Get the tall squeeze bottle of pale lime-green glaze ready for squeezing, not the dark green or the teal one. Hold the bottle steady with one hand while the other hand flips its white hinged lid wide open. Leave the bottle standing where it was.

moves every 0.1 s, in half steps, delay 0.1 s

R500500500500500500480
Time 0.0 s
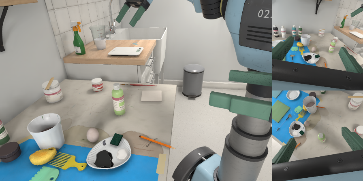C530 R484530436441574467450498587110e549502520 L534539320420506559560508580110e639579290

R492508497497498503500
R480524496492494506500
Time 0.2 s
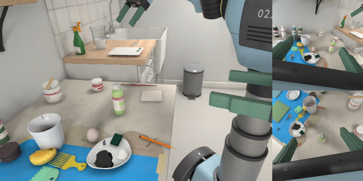C530 R484530436440573467450498586096e549502520 L534539320420506559560508580110e639579290

R464542492485490511500
R449554490479486516500
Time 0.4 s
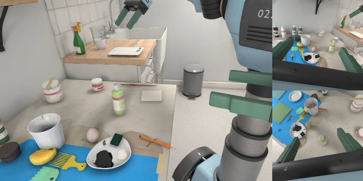C530 R481534435439570462447500585090e551502521 L534539320420506559560508580110e639579290

R449564488476482520500
R452568491476482520500
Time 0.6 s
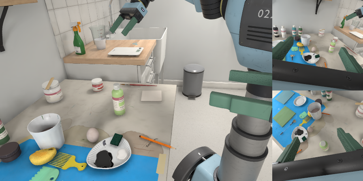C530 R475540434438562453442504582090e552502521 L534539320420506559560508580110e639579290

R461568496477480517500
R471570498479476516500
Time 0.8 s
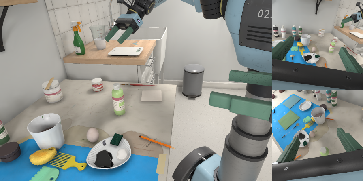C530 R470548433437553443436506577090e551504521 L534539320420506559560508580110e639579290

R481570502481474515500
R490570507482472513500
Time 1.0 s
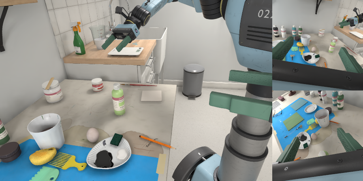C530 R467556433440545434429508570090e549505521 L534539320420506559560508580110e639579290

R498568510483472512500
R506568513485470511500
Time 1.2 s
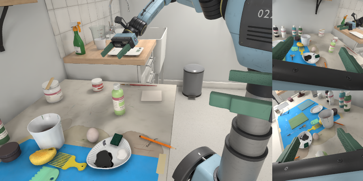C530 R467564434446538425421509561090e545505519 L534539320420506559560508580110e639579290

R510566513485470511500
R511568515487470510500
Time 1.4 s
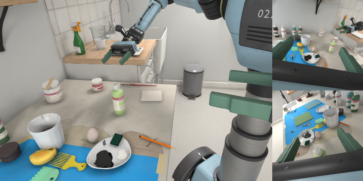C530 R468571436454531417414508551090e540507518 L534539320420506559560508580110e639579290

R511566515487468510500
R514568516487468510500
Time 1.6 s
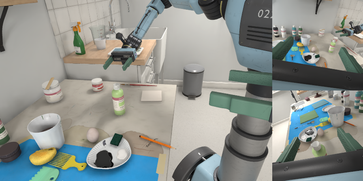C530 R469579437463525411409507540090e535511516 L534539320420506559560508580110e639579290

R514568516487470510500
R514566516487470510500
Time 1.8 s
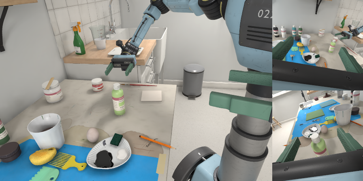C530 R470586439473520406404505528090e530517513 L534539320420506559560508580110e639579290

R513558514489474509500
R509544511493480508500
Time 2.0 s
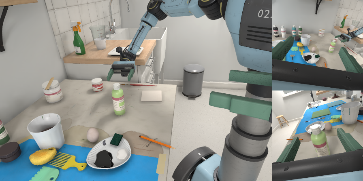C530 R472594441484514402401502517090e525525510 L534539320420506559560508580110e639579290

R507526506495488504500
hold
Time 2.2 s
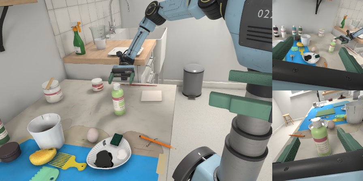C530 R473598442490511401401500510090e522531507 L534539320420506559560508580110e639579290

R500502500
R498500501500500500500
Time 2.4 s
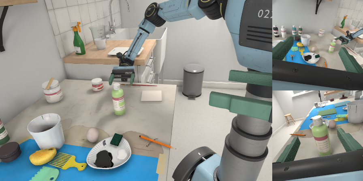C530 R473598442491511401400500509090e522532506 L534539320420506559560508580110e639579290

hold
hold
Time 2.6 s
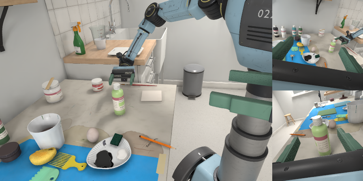C530 R473598442491511401400500509090e522532506 L534539320420506559560508580110e639579290

R498506490
R496516477
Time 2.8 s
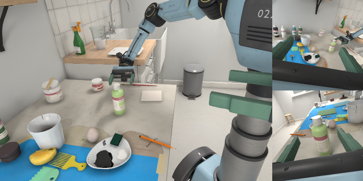C530 R473599442491511401400500509090e522533506 L534539320420506559560508580110e639579290

R495528460
R493536446
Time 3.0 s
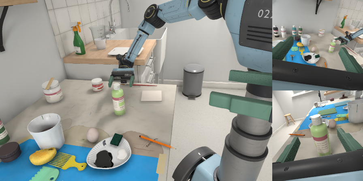C530 R473601439491511401400500509090e521534504 L534539320420506559560508580110e639579290

R492532438
R492522438
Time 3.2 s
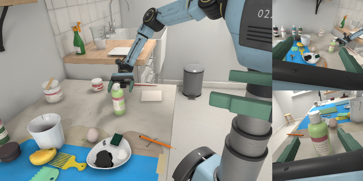C530 R472605432491511401400500509090e519538502 L534539320420506559560508580110e639579290

R494512448
R496506462
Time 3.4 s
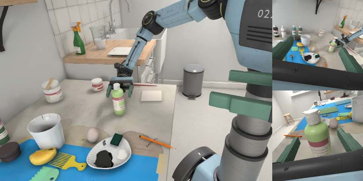C530 R471607426491510401400500509090e517541499 L534539320420506559560508580110e639579290

R499502478
hold
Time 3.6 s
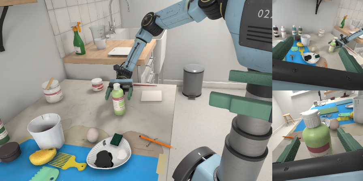C530 R471607422491511401400500509090e517543497 L534539320420506559560508580110e639579290

hold
R500500500500500500460
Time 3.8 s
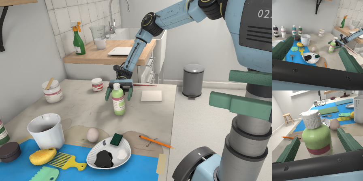C530 R471607422491511401400500509090e516543497 L534539320420506559560508580110e639579290

R500500500500500500460
R500500500500500500460
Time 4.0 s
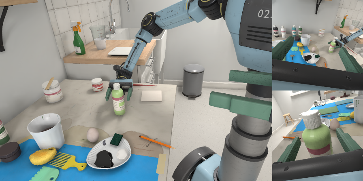C530 R471607422491511401400500509079e516543497 L534539320420506559560508580110e639579290

R500500500500500500467
hold
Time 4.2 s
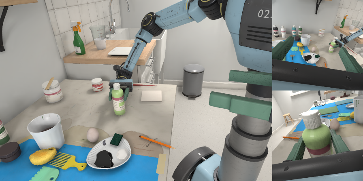C530 R471607422491511401400500509050e516543497 L534539320420506559560508580110e639579290

hold
hold
hold
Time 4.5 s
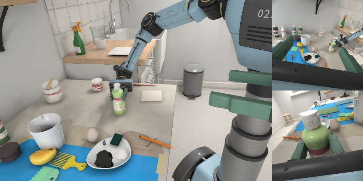C530 R471608422491511401400500509044e516543497 L534539320420506559560508580110e639579290

hold
R500494500500500500490 L495508513498498495460
R500486500 L490518526493496485460
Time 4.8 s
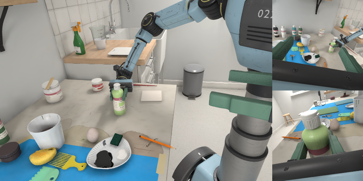C530 R471607422491511401400500509044e516543497 L534539320420507559559508580110e639579290

R501472497 L486528542488496479460
R503464492498500501494 L483536554486494473460
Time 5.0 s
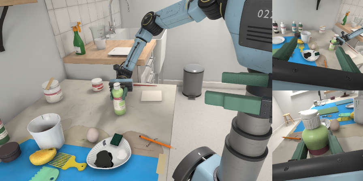C530 R471606422491511401400500509042e517542498 L532542324419514557559507581086e638578289

R512470479500498500500 L482538557485492472460
R520478467500496500500 L482538557484492470460
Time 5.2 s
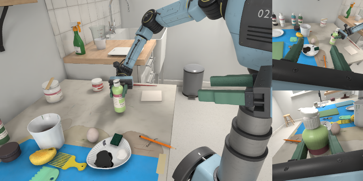C530 R471602420491511401400500509043e517540499 L530546331420526554557505582057e634577288

R526486455500494500500 L482538557484492470460
R530496449500494500500 L481536555487492471465
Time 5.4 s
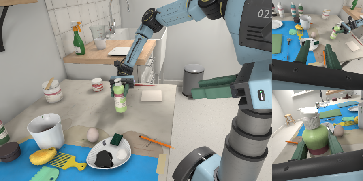C530 R474600416493511401400500507042e517538500 L528550337422538550555504583028e628576288

R532500444500494500500 L482536557487494471500
R533500446500494500500e490506487 L483538556484494470500
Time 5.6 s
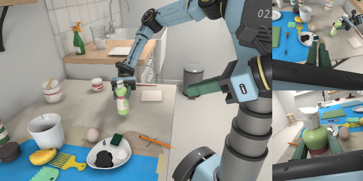C530 R477600410495511401400500505042e517539499 L525555343425549546553502585000e619576289

R531498447500494500500e489506485 L483538556484492470500
R529498447500494500500e492510486 L483536556484492470500
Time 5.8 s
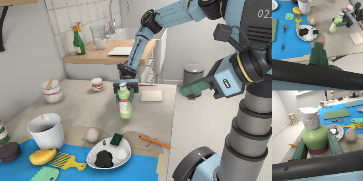C530 R481600404497511401400500503042e516540498 L524559349431560540551501586000e610575292

R531500447500494500500e491514484 L486534557484494470500
R531498447e490514483 L485536555485494472500
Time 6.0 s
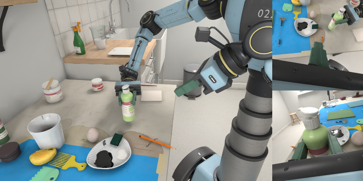C530 R484600398500511401400500500042e515541496 L522563356437569535548500588000e601574296

R531498447500494500500 L482538557485494472500
R531498447501494502500 L480542557487494471500e430464538
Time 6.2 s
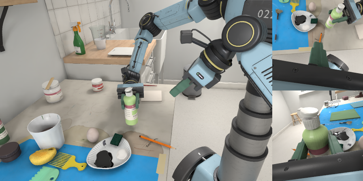C530 R487600392501510401400500499042e514543494 L520567362444578529546500589000e592572301

R531498447501494502500 L476544553489494476500e438452519
R533498446500494500500 L471546542490496483500e454464521
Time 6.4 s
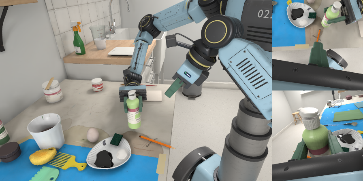C530 R491600386503511401400500497042e513544492 L517572368452585524544500590000e585568306

R531498447500494500500 L467548530496498491500
R530498449500496500500 L469546523498498496500
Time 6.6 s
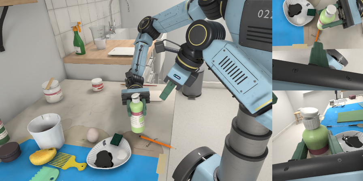C530 R494600380506510401400500494042e512546490 L514577372457588520543501590000e579564308

R525498458500496500500 L473536514
R517500470 L480524509
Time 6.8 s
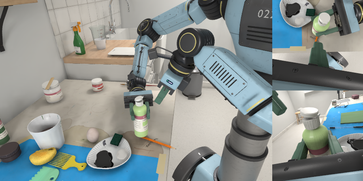C530 R497600375507510401400500493042e511549487 L510582374458589519542501591000e578564311

R509500485500498500500 L490512507
hold
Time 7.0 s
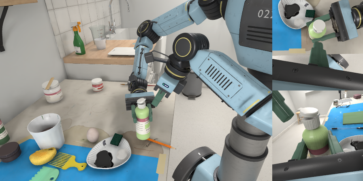C530 R499600372508510401400500492042e510550485 L508584375458589519542500591000e577565313

hold
L501500497
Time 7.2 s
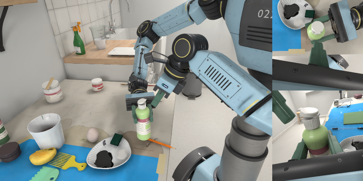C530 R499600372509510401400500491042e510550485 L508584376458588519542500591000e577565313

hold
L500500500
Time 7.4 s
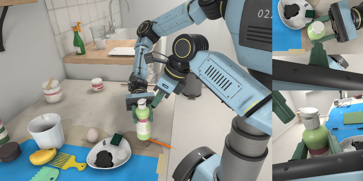C530 R499600372509510401400500491042e510550485 L508585375458588519542500591000e577565313

hold
hold
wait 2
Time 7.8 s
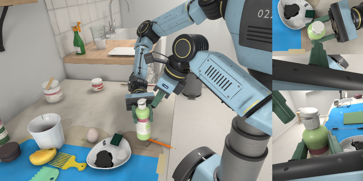C530 R499600372509510401400500491042e510550485 L508585375458588519542500591000e577565313

hold
hold
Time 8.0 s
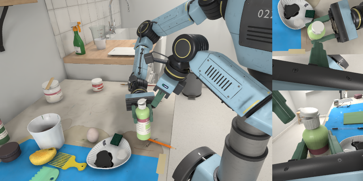C530 R499600372509510401400500491042e510550485 L508585375457588519542500591000e577565313

hold
hold
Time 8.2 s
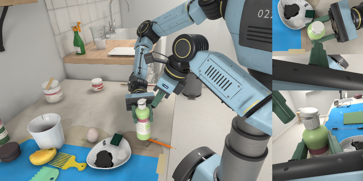C530 R499600372509510401400500491042e510550485 L508585375457588519542500591000e577565313

L495508498
L488516497
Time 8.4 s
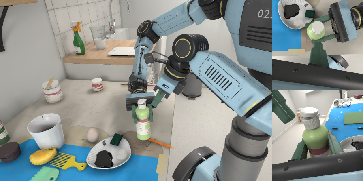C530 R499600372509510401400500491042e510550485 L508585375457588519542500591000e577565313

L483514501
L483508506
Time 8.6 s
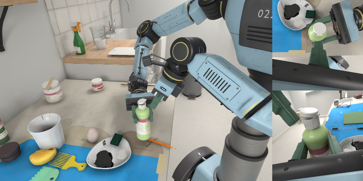C530 R499600372509511401400500491042e510550485 L506587375458588519542500591000e577565313

L485502507
L487498506
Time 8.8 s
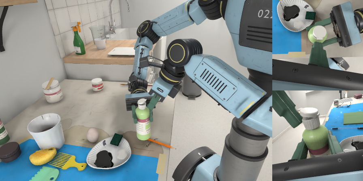C530 R499600372509510401400500491042e510550485 L504587376458588519542500591000e577565314

L491496504
L495492502
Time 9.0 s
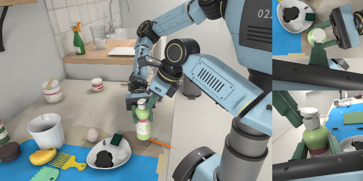C530 R499600372509510401400500491042e510550485 L503587376458588519542500591000e576564315

L496488502
L496486502
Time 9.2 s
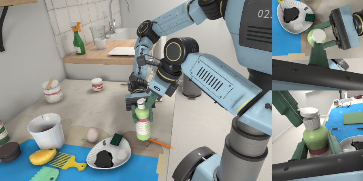C530 R499600372509510401400500491042e510550485 L503586376458589519542500591000e575564315

L496486502
L496484502
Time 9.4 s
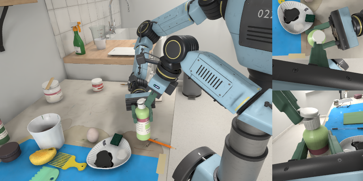C530 R499600372509510401400500491042e510550485 L502585377458589519542500591000e575563316

L492482501
L486480504
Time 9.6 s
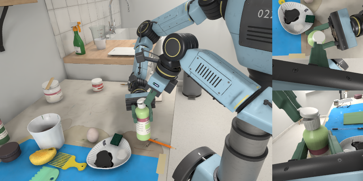C530 R499600372509510401400500491042e510550485 L502583377458589519542500591000e574562316

L478484505
L468484508
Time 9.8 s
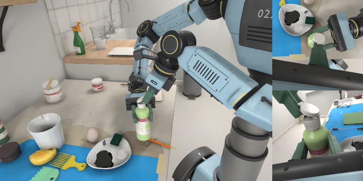C530 R499600372509510401400501491042e510550485 L500582377458589519542500591000e573561317

L460482514
L454482519
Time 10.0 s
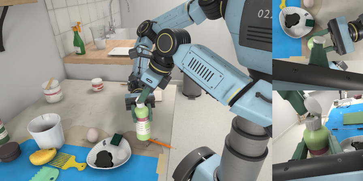C530 R498599372508510401400501492042e510550485 L497581378459589519542500591000e571559318

L457486517
L466492511
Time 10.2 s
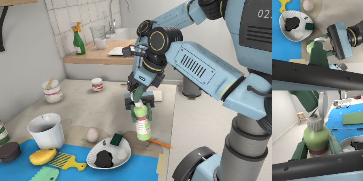C530 R498599372508509401400502492042e510550485 L493580380459589519542500591000e568557321

L471500509502500505500
L483514506
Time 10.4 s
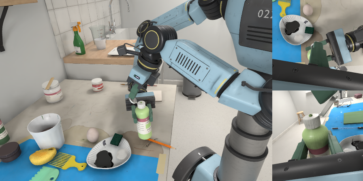C530 R499600372509511401400500491042e510550485 L489579381458589519542500591000e566555324

L490518502
L495512502
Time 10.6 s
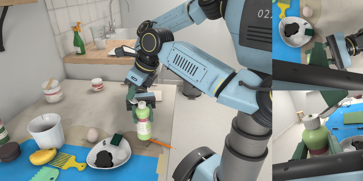C530 R499600372509511401400500491042e510550485 L487581381458588520542500591000e566554325

L498494501
L505474498
